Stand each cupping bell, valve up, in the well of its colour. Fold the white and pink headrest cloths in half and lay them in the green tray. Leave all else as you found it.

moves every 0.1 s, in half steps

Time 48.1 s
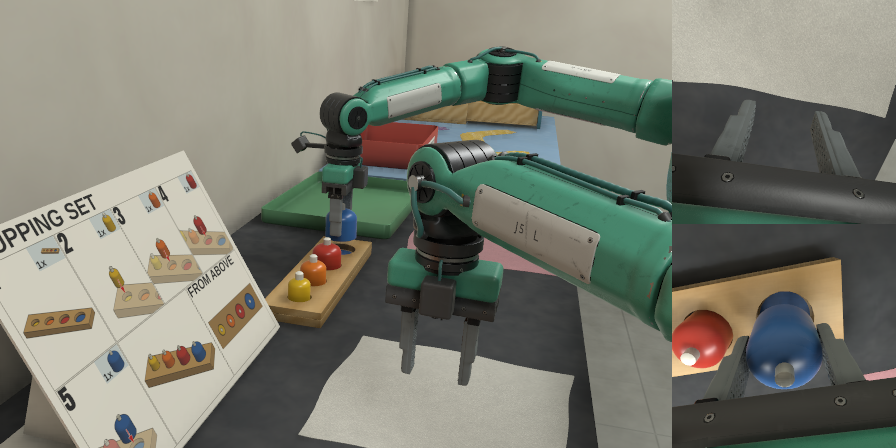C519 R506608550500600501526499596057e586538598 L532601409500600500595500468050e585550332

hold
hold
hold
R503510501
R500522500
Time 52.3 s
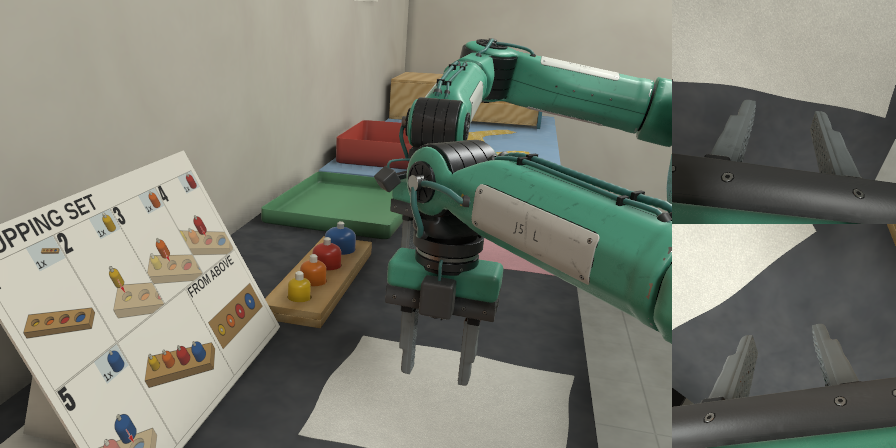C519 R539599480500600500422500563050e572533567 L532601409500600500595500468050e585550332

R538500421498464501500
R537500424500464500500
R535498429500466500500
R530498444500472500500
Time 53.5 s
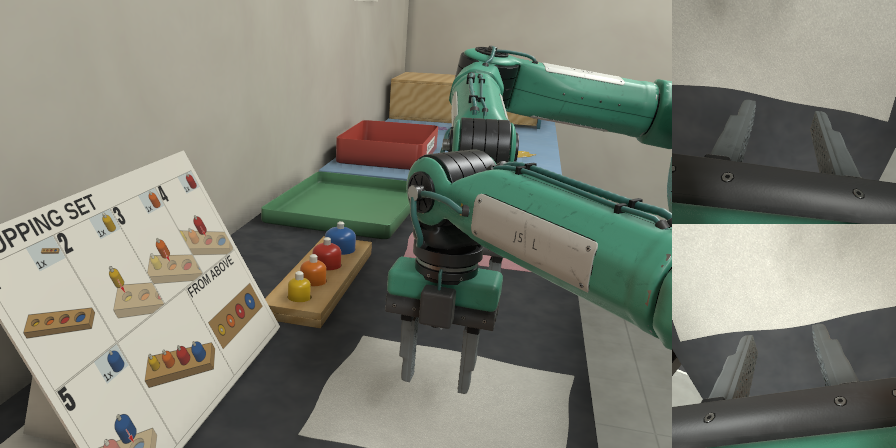C519 R550604458500600500405500532050e568537549 L533605409500600500595500468050e584551332

R503576497e495536487 L502572506e496506506
R504572499 L501568504
R503560501500500500500 L501556504
R503546501 L503546503500498500500
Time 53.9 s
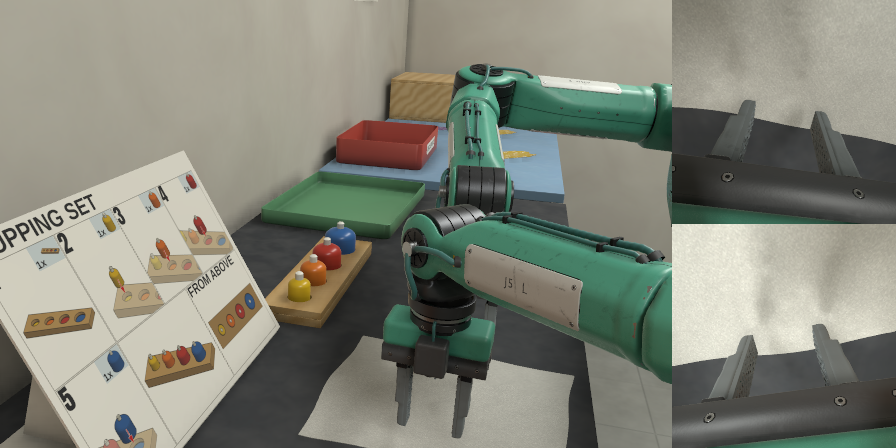C519 R550619457500600500405500532050e567544547 L532619410500600500595500468050e583553333

R502534499 L503534501
R504518499 L502518499
R503504501500500500500 L503504501
hold
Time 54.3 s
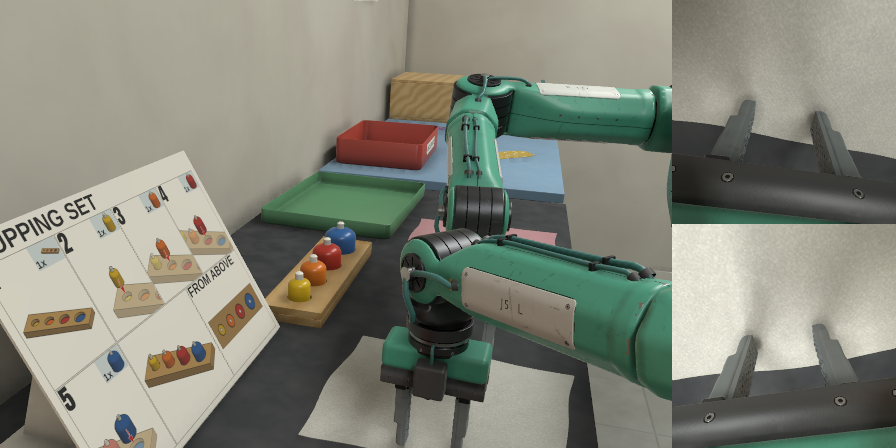C519 R550624457500600500405500532050e567547546 L533624410500600500595500468050e583554333

hold
hold
R501500502 L503500501
R503504501 L503502501
R503506501 L503504501
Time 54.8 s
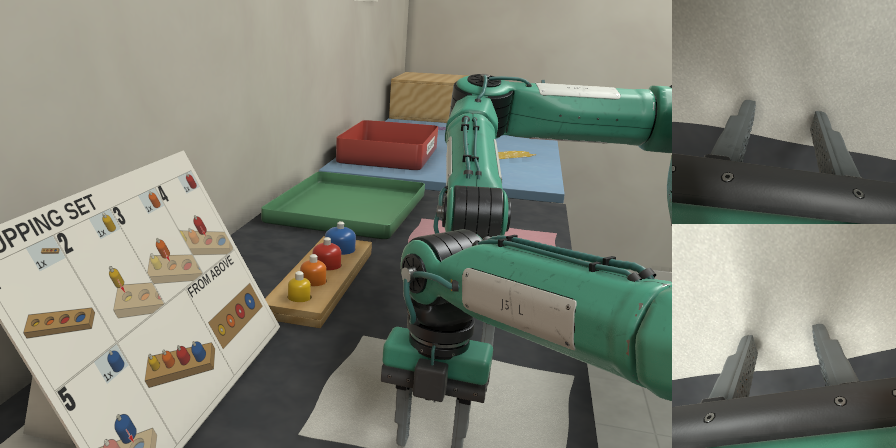C519 R550624457500600500405500532050e567547546 L533625410500600500595500468050e583554333

R503506501
L500504500
R503504501
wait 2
R503504501500500500490 L501504502501500502490
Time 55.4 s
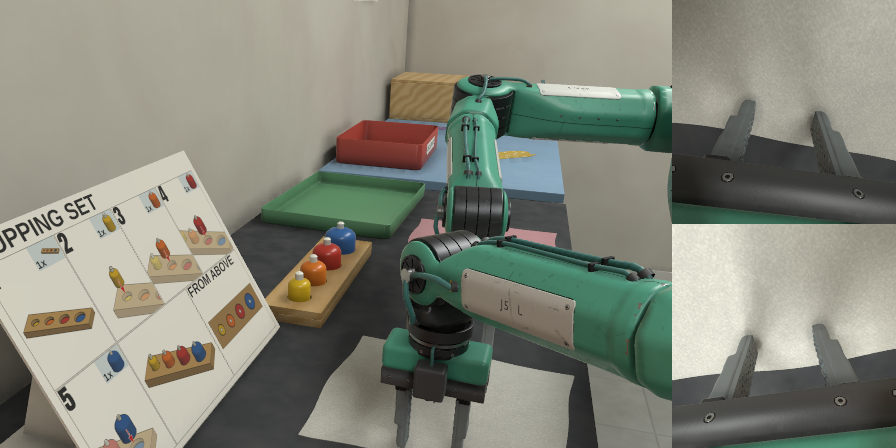C519 R550624457500600500405500532050e567548546 L533625410501600500595499468050e583554333

R502504499500500500490 L501504504501500502490
R502504499500500500490 L501504504500500500490
R501504497500500500490 L501504504500500500490
R501504497500500500490 L501504504501500502490
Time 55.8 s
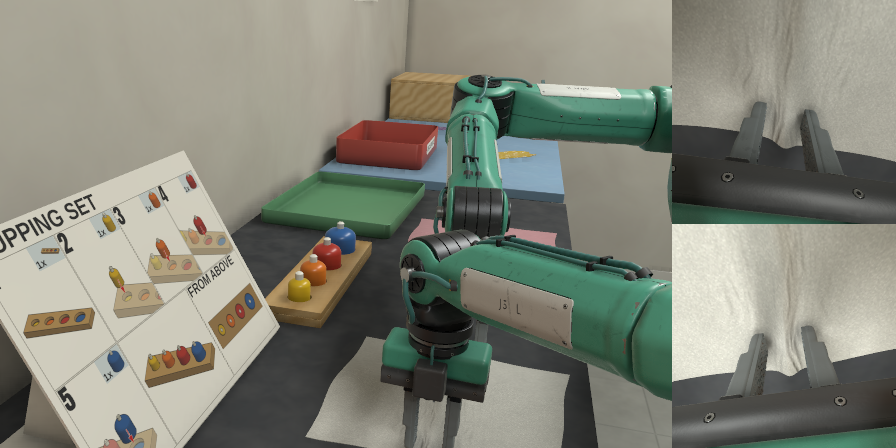C519 R550624457501600501405500532026e567548546 L533625410501600500595499469030e582554333

R501504497500500500490 L504504505501500502490
R501504497498500501490 L502504506500500500490
R501504497498500501490 L502504506500500500490
R499504498500500500492 L502504506503500501490
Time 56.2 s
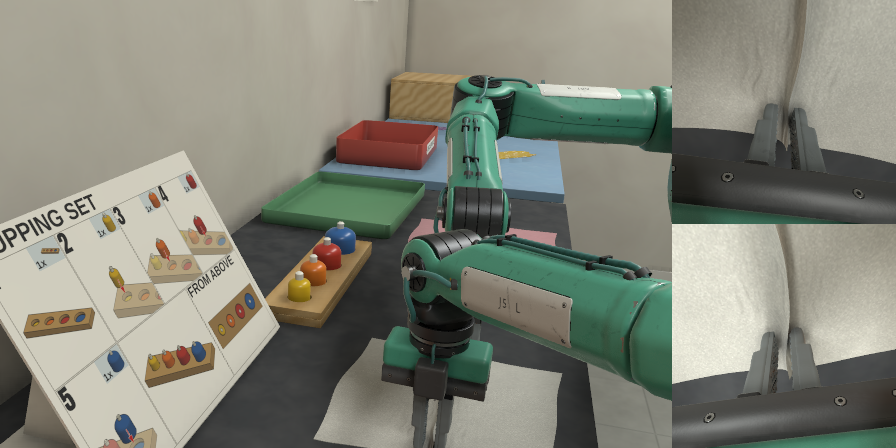C519 R550624456501600500405500532007e567548545 L533625411500600499595499468011e582554333

R500504500500500500494 L501504504503500501494
L501504504500500500494
R503504501498500501495 L501504502500500500500
hold
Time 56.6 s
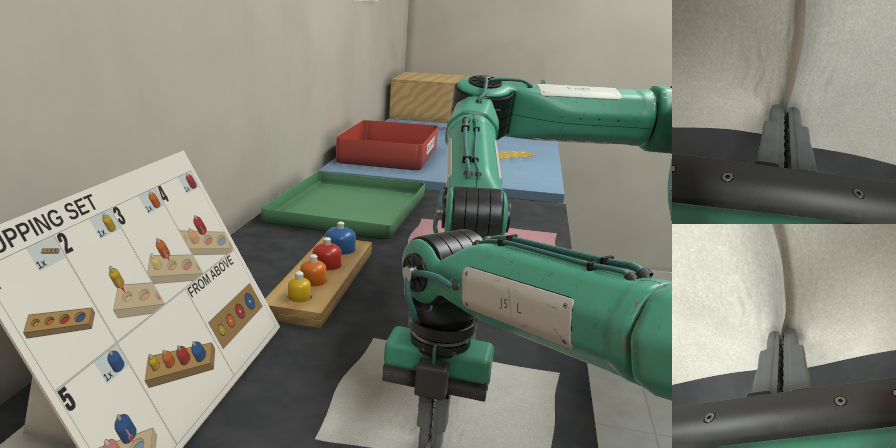C519 R549624456500600500405500533002e567548545 L533625411500600499595499468002e582554333

R503502501 L501502502
R503488501 L501488502
R503470501 L501470502
R503440501 L503440503
